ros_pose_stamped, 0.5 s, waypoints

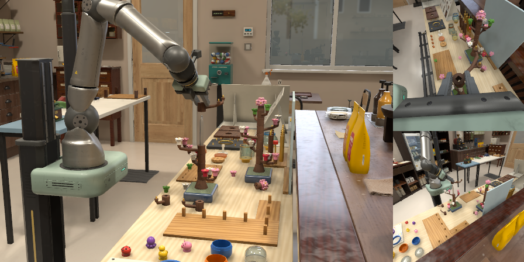R 455 35 329, 20 73 -65, 97 -26 1, 27. Camera 740 -1422 526, -20 96 -19, 98 20 0
pose: {position: {x: 0.4551, y: 0.0345, z: 0.3295}, orientation: {x: -0.719, y: -0.554, z: -0.333, w: 0.253}}
gripper: {position: 0.0267}

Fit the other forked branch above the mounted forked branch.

pose: {position: {x: 0.4552, y: 0.0339, z: 0.3141}, orientation: {x: -0.726, y: -0.549, z: -0.330, w: 0.251}}
gripper: {position: 0.0217}
